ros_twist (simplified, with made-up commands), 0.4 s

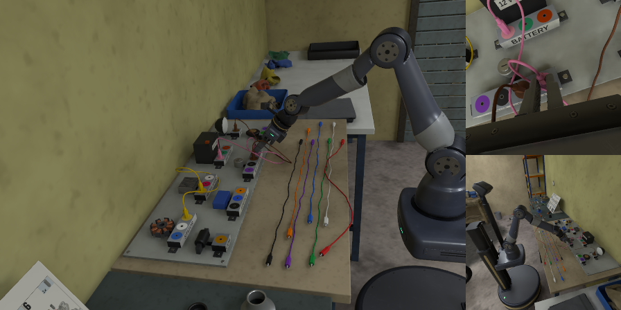R 652 -122 53, 66 -3 -75, -8 -100 -3, 12. Base. Camera 372 1089 684, 26 -85 -46, -96 -24 -11

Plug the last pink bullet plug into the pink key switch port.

twist: {linear: {x: -0.001, y: 0.000, z: -0.025}, angular: {x: 0.00, y: 0.00, z: 0.00}}
gripper: {position: 0.000}
cmd_vel: {linear: {x: 0.000, y: 0.000}, angular: {z: 0.000}}
